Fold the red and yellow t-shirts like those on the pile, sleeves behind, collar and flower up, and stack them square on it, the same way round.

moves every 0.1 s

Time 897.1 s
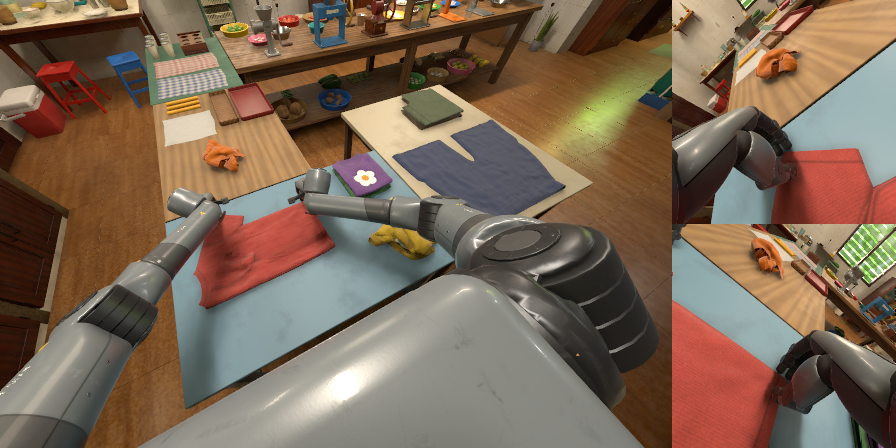C556 R471666390500600500454500589020t517529623i525565624m506566624r486564621e557595321 L390665373500600500546500411021t516472623i525435625m506434624r486436621e416588268

Rt500503500i500498500m500499500r500496500 Lt501496500i500502500m500501500r500503500
Rt501511497i500494498m500497499r500497500 Lt500501500i500501500r500501500
Rt502518494i499489497m500495498 Lt501497500i500504499r500501500
Rm500495498r500498500 Lt500499500i500502500m500501500r500499500
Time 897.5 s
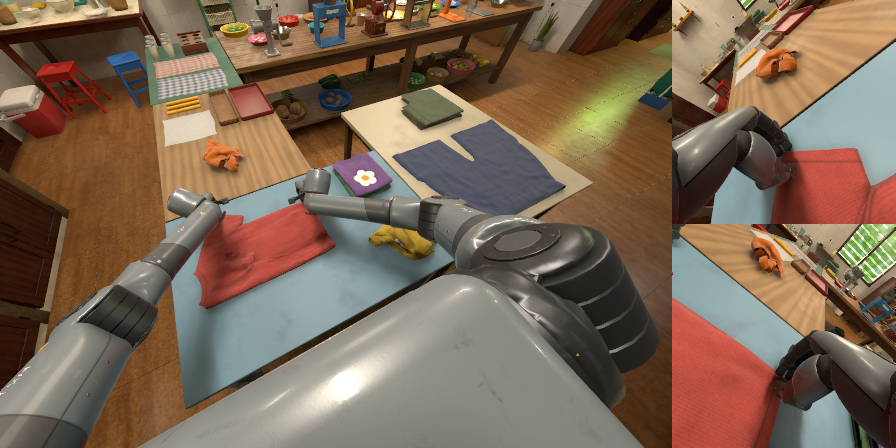C556 R471666389500600500454500589002t518542620i525558622m506562623r486560621e557595321 L390665373500600500546500411019t516472623i525437625m506435624r486438621e416588268

Rt501512496i499493498m500495499 Lt501495499i500503499r500502500
Rt500506499i500496499r500498500 Lt502486496i499507498m500504499r500504500
Rt500503499 Lt503478493i499511496m500506498
Rt500500501i500497500m500499500r500497500 L500503499t502483495
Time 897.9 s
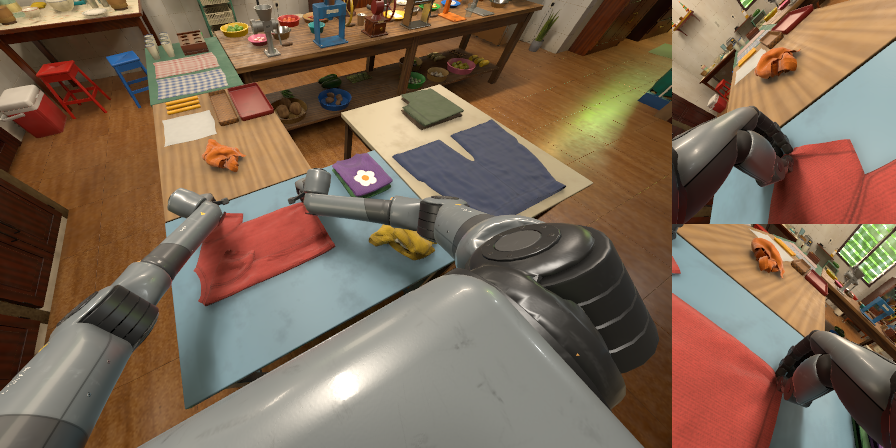C556 R471666389500600500454500589000t518546619i524556622m506559623r486559621e557595320 L390666373500600500546500411001t518459620i524444622m506440623r486441621e417588267

Rt500496502i500500501m500500501 Lt501492498i500504499r500502500
Rt499494503i500502501r500498500 Lt500497500i500503500r500502500
Rr500498500 Lt500500501i500502500m500500501
Rt500496502r500499500 Lt500501501r500502500
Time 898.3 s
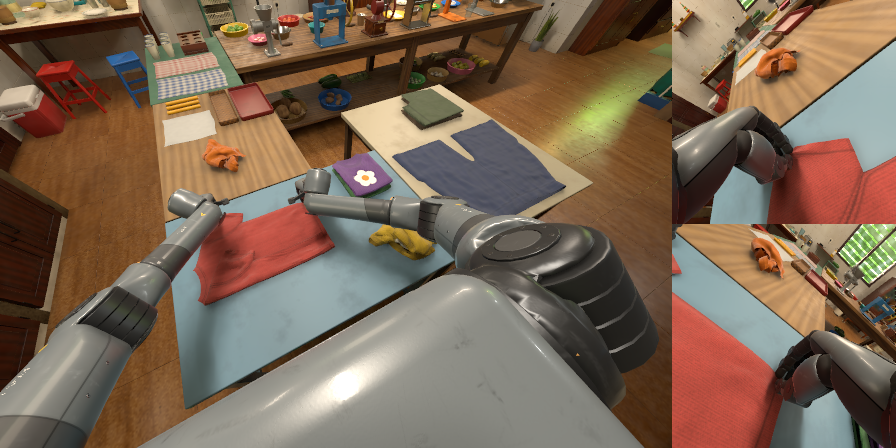C556 R471666389500600500454500589002t517540622i524558623m506559624r487556621e557595320 L390665373500600500546500411000t517459621i524443623m506441623r487444621e416589267

Rt500495501i500501501r500502500 Li500502500r500502500
Rt500494502i500502502r500504500 Lt500499500i500503500m500501500r500502500
R500501499t499496501i500502501m500500501r500502500
Rt500499501i500501500r500498500 L500502499t501492497i499507498m500503499r500502500
Rt501507498i500496498m500498499r500496500 Lt501491497m500504499
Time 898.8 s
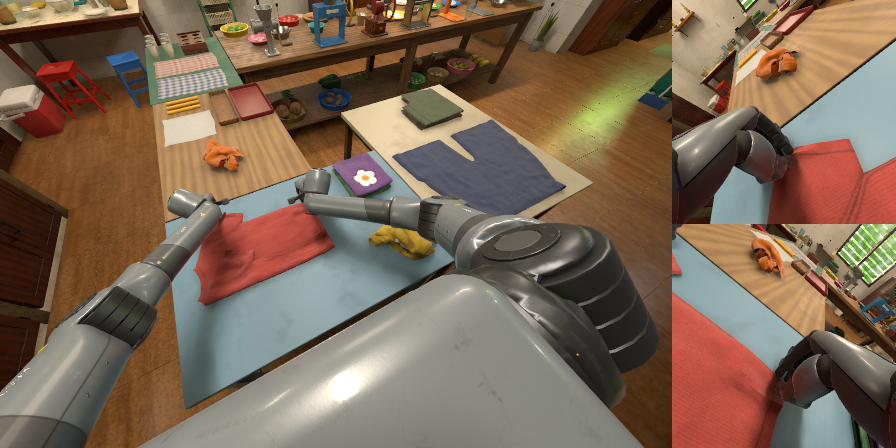C556 R471666389499600500454499589006t517537623i525560625m506559625r486558621e557595320 L390665373500600500546500411000t517459621i524444624m506442623r487446621e416589267

Rt501513496i499492497m500496498 L500502499t501492497
Rr500498500 Lr500501500
Rt502516493i499491497m500496498 Lt502487495i499510496m500503499
R500500500t502516492i499491496m500495498r500499500 Lt502486495i499511496
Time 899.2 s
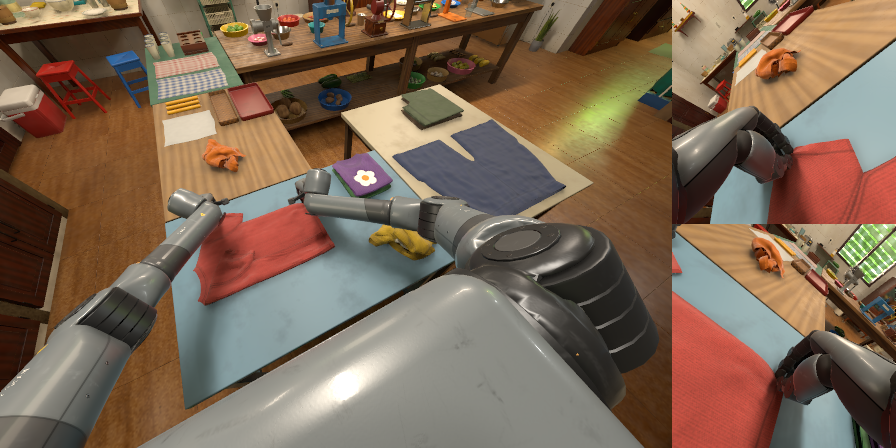C556 R472666389500600500454500589000t517547620i524555623m506556623r487555621e557595320 L390665373500600500546500411000t517458621i524444624m506445623r487447621e416589267

Rt503520489i499487494m500494497 Lt504477489i499516493m500505498
R500500500t504520490i499486494r500499500 L500501499t504476488i499517492m500506497r500501500
Rm500494498 Lt504476488i499518492m500507497
hold
Rt505519490i499485494r500499500 Lr500501500
Rm500493497r500498500 L500502499t505476488i498519492m500508497r500501500
Ri499484494
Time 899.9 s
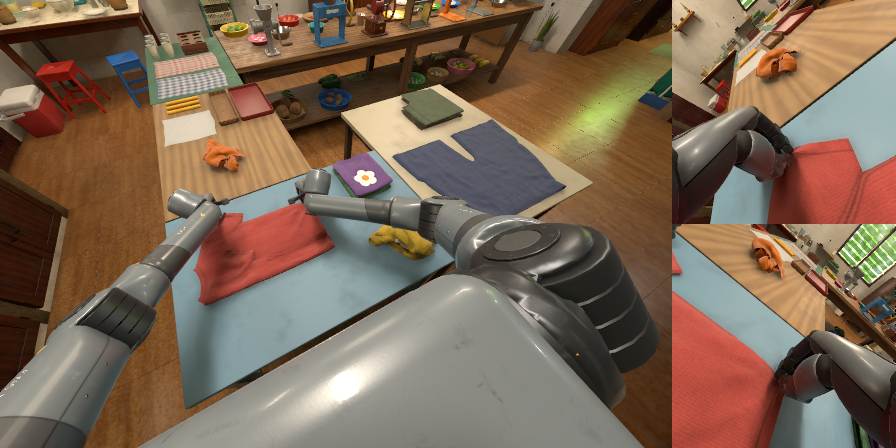C556 R472666389499600500454500589000t516549619i524555624m506555623r487552621e557595320 L390665373500600500546500411000t516456621i524444624m506445623r487449621e416589266

Rt505519490i499484493 Lr500501500
Rm500493497 L500502499t505475487i498520491m500508496r500501500
R500498499501500500500t505520489i499484493m500493497r500499500 L501499498501500500500
R501495498502500501500 L501494497502500501500r500501500
R502493498503500501500e508498500 L501489496503500502500
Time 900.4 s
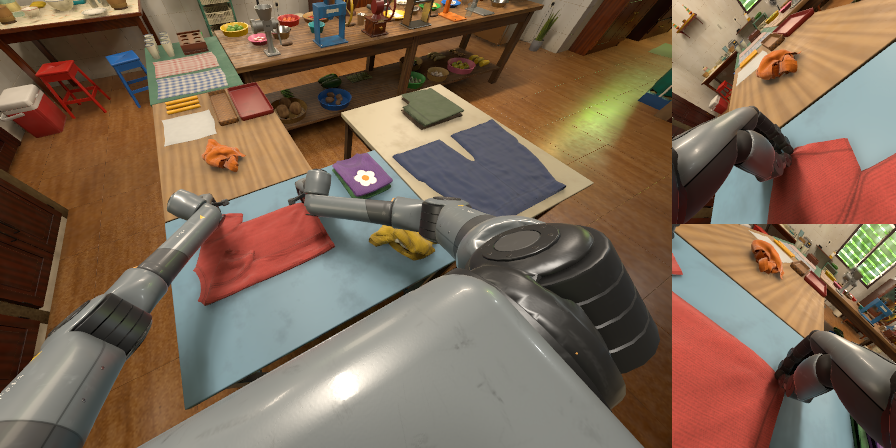C556 R472665388499600502454498589000t516549619i524555624m506554624r487551621e559596319 L391664372499600502546502411000t516456621i524445625m506445624r487450621e414590263

R502492497503500501500m500492496 L502487496503500502500
R501492497503500502500 L502488497503500501500m500509496
R501493497503500502500 L502489497503500501500e488500489
R501493498503500502500 L502489497503500502500
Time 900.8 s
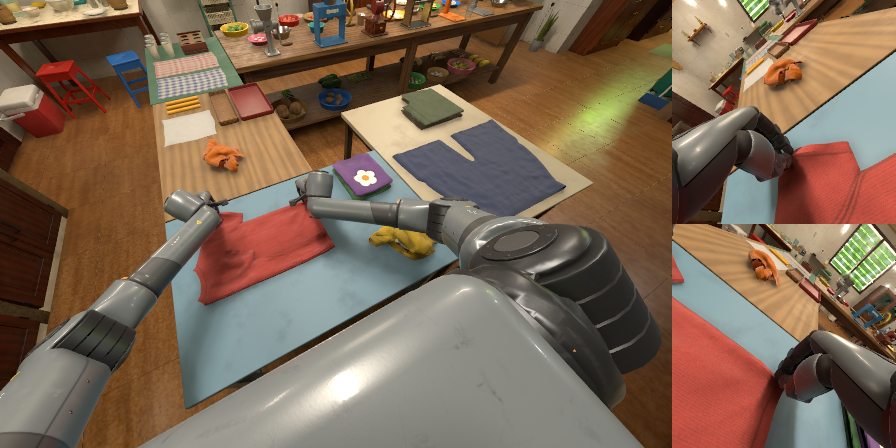C556 R472662388497600507454493589000t516549620i524554624m506554623r487551621e562595319 L391659371497600506546507411000t516456621i524445625m506445624r487450621e408591258

R502493498503500501500t505521489 L501489496503500501500
R501494498502500501500 L501492497502500501500
hold
Ri499483492
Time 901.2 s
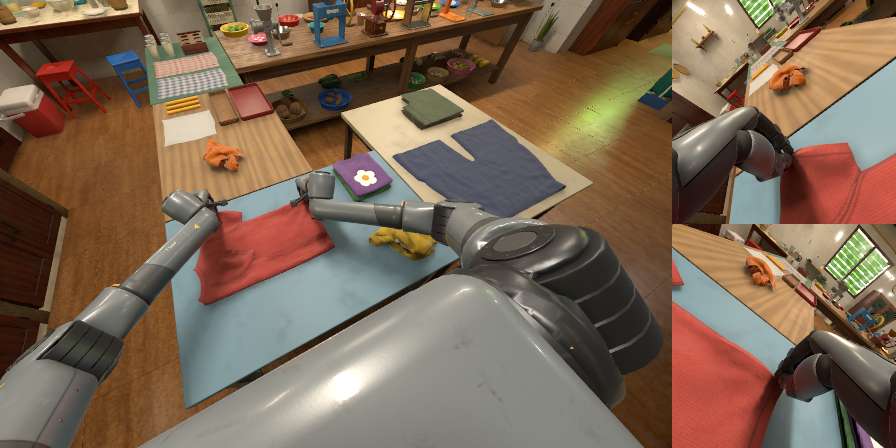C556 R473659387495599510454489588000t516550620i524555624m506554624r487551621e564596318 L392655370495599509546511412000t516456621i524445625m506445624r487450621e406592255

Rr500499500
L500500500
hold
R500500499 L501497498
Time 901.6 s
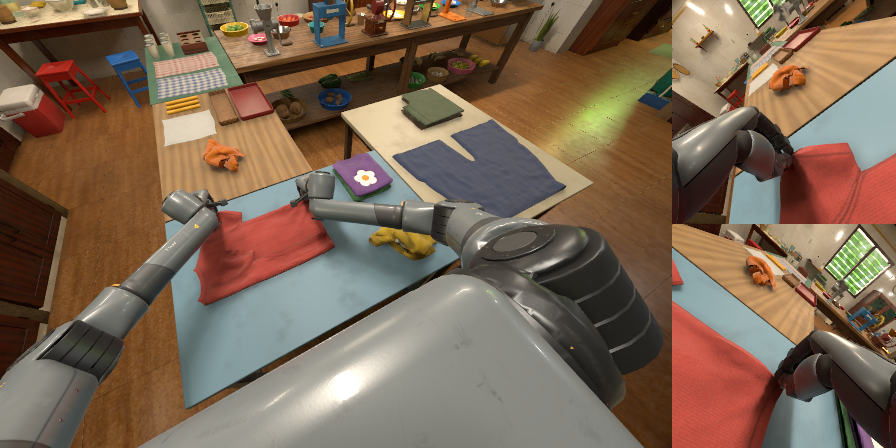C556 R473660387495599509454489588000t516550620i524555624m506554624r487550621e564596318 L392656370495599509546511412000t516456621i524445625m506445624r487450621e406592255

R501499497502500501500 L503491495502500501500
R502498495504500502500 L504486491504500501500
R503497495504500502500 L505483488504500502500
R503496495504500502500 L506483488504500502500
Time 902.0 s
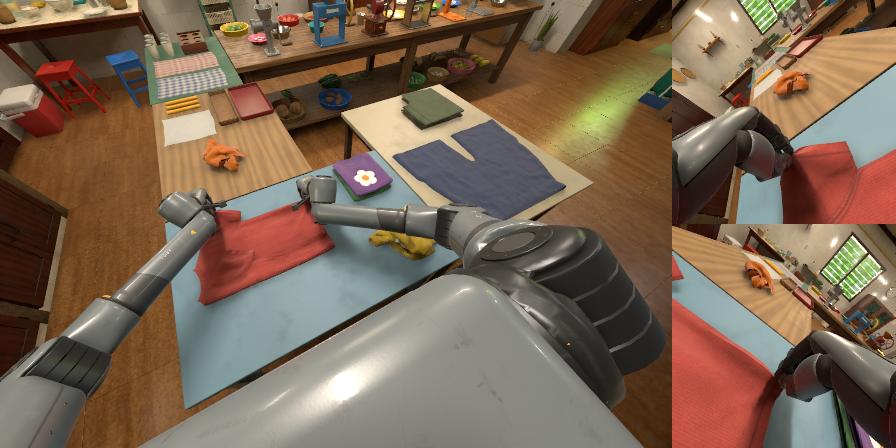C556 R473659386493599514455485588000t516550620i524555624m506554624r487550621e566597316 L393650366493599514545515412000t516456621i524445625m506445624r487450621e402593249

R503497495504500502500 L506484488504500502500
R502498496504500502500 L507486486503500502500
R502499496504500502500 L508487485503500501500
R502498495504500502500 L508488484504500502500
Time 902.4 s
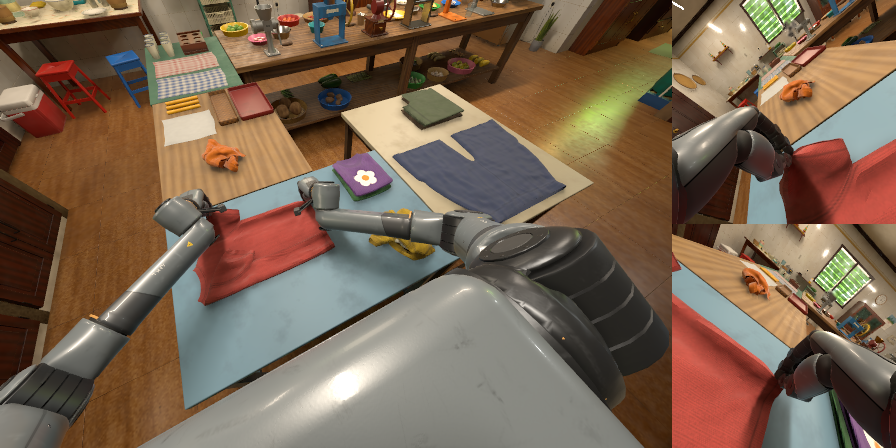C556 R474658384490598520455478587000t516550620i524555624m506554624r487550621e569599313 L396644360490598519545521413000t516456621i524445625m506445624r487450621e399595240

R503498494504500502500 L509489484504500502500
R503498495504500503500 L509490483503500502500e494501482
R503499495504500502500 L509491482503500502500
R502500495504500502500 L509494482504500501500
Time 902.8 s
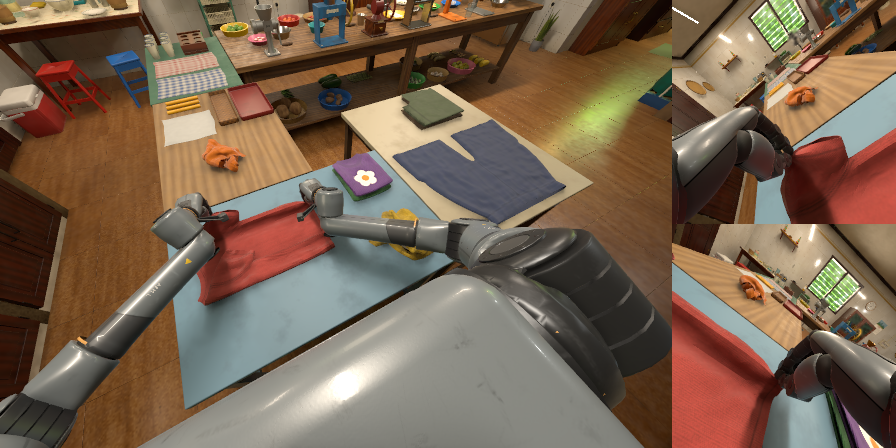C556 R475657382487596526456471585000t516550620i524555624m506554624r487550621e572601309 L400639353487596525544528415000t516456621i524445625m506445624r487450621e397596232

R502500495504500502500 L509495481504500501500
R503500495504500502500 L510496481504500502500
R503499495504500502500 L510497481504500502500
R503500495504500502500 L510498481503500502500
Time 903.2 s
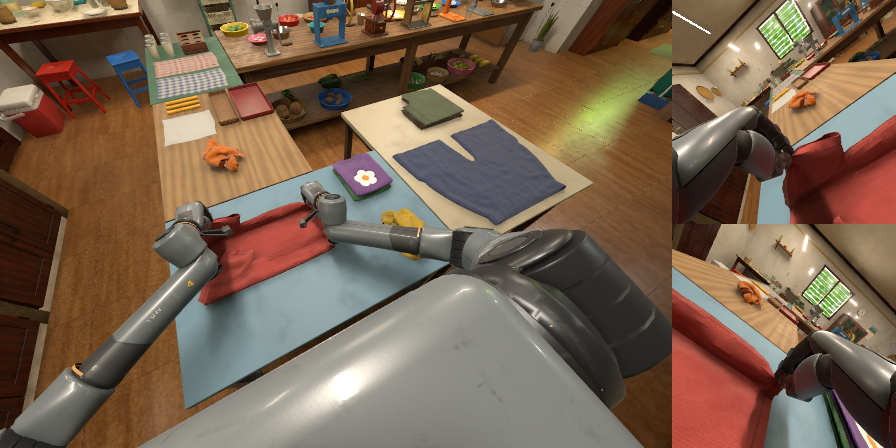C556 R476657380484594531457465583000t516550620i524555624m506554624r487550621e574603305 L404637345484594531543535417000t516456621i524445625m506445624r487450621e398598222

R502501495505500502500 L510500480503500502500
R503501495504500502500 L510502480504500502500e501502480
R503500495504500503500 L510504480504500502500
R502501495504500503500 L510505481503500501500
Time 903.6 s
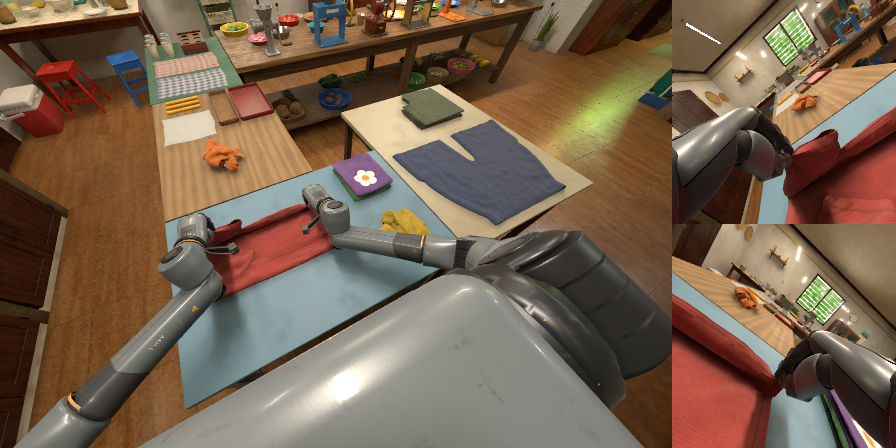C556 R478657378480591538459458581000t516550620i524555624m506554624r487550621e575605301 L409638336481591536542541419000t516456621i524445625m506445624r487450621e399600213

R502502495504500502500 L510506482503500502500
R503502496504500502500 L509508482504500502500
R503502495504500502500e503502493 L509510482504500502500
R502502495504500502500 L509511483504500502500
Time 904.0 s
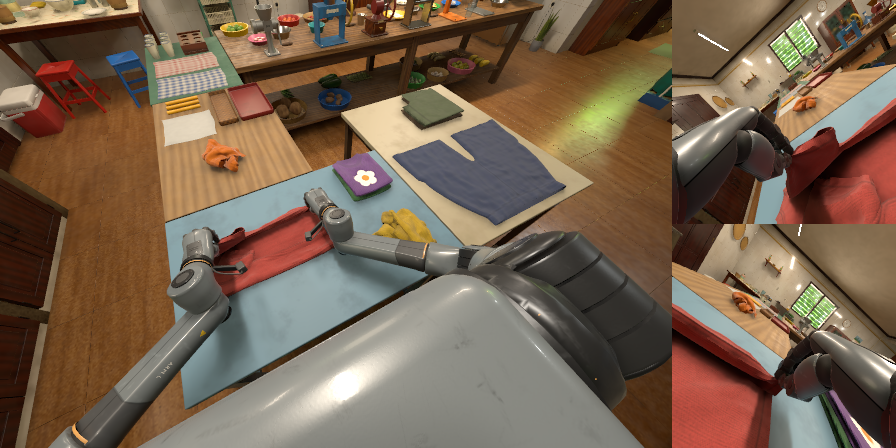C556 R478657376478587543460452578000t516550620i524555624m506554624r487550621e576607297 L413641328479589541541546421000t516456621i524445625m506445624r487450621e402602205

R502502495504500502500 L508512484504500502500
R503503495504500502500 L508513485504500501500
R503502496504500502500 L508514485503500501500e505501487
R502503496504500502500 L507515486503500502500
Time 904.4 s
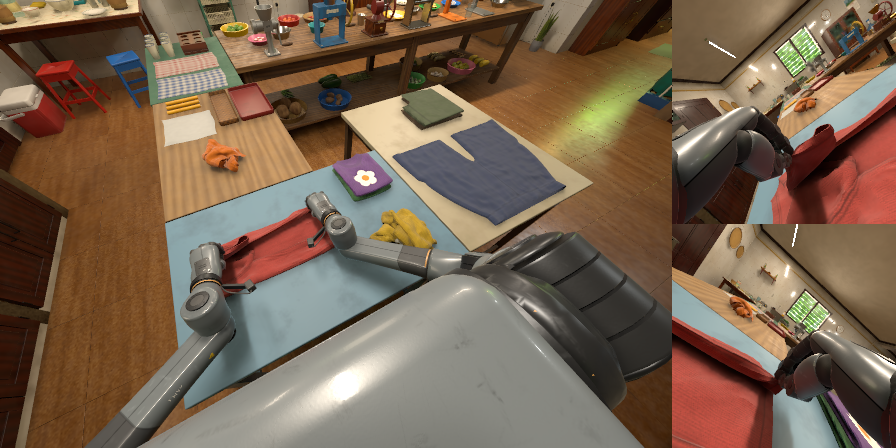C556 R480658374475584548462446575000t516550620i524555624m506554624r487550621e577608293 L417646322476586546540552424000t516456621i524445625m506445624r487450621e405603198

R502503496504500502500 L506517488504500502500
R502504496504500502500 L506517489504500502500
R502504496504500503500 L505518490504500502500t505475487
R502503497504500502500 L504516492503500501500
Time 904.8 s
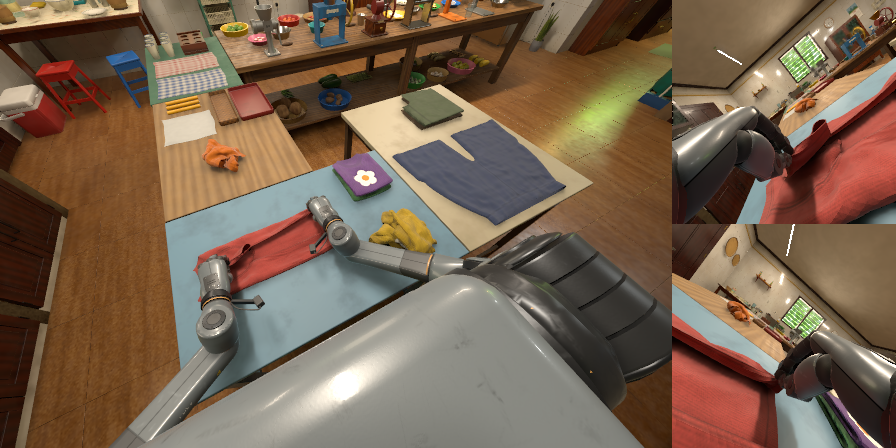C556 R480660372472580553464440571000t516550620i524555624m506554624r487550621e578609291 L419654317473582551538558427000t516456621i524444625m506445624r487450621e409605194

R501502498502499501500 L503509496
R500500499
hold
hold
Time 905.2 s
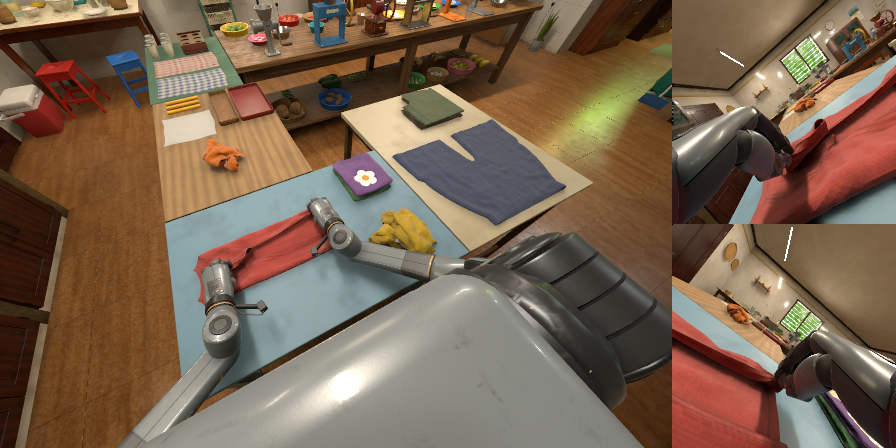C556 R480660372471579555464438570000t516550620i524555624m506554624r487550621e578609290 L420656316473581552538558428000t516456621i524444625m506445624r487450621e409605194

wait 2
R500499500 L499500500
hold
L499499500
hold
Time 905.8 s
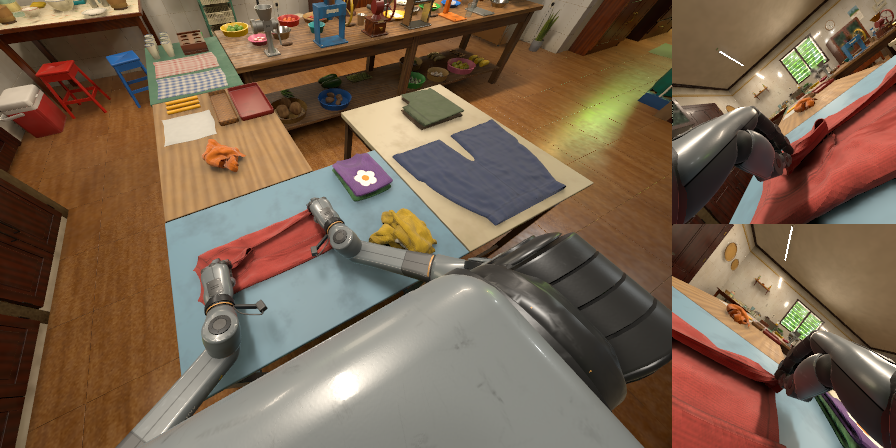C556 R480660372471579555464438570000t516550620i524555624m506554624r487550621e578609290 L419656316473581552538558428000t516456621i524444625m506445624r487450621e409605194

hold
R501501497 L501503497501500501500
R503502495501501500500 L502505495
R503503494 L503505494501500501500
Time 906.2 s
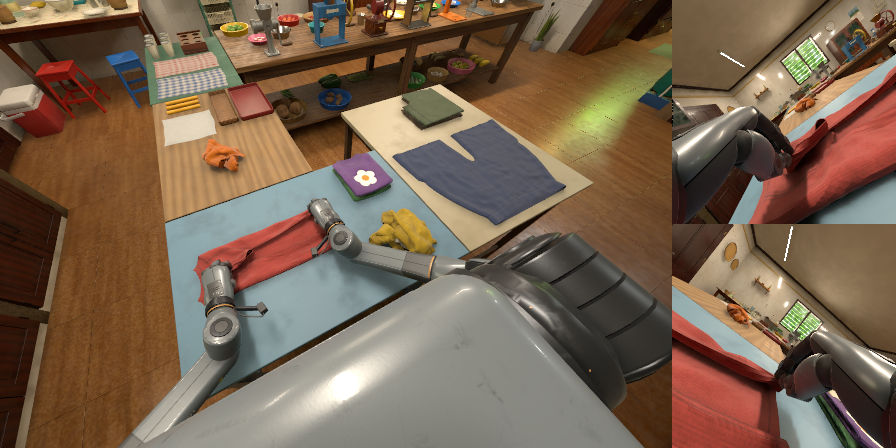C556 R481660371472578555464438570000t516550620i524555624m506554624r487550621e579609290 L420657315473581553537559429000t516456621i524444625m506445624r487450621e410605193

R503503494501500501500 L504505495
R503503495 L503505495501500500500
R503503495501500500500 L503505495501500500500
R503503495501500500500 L503505495501500501500
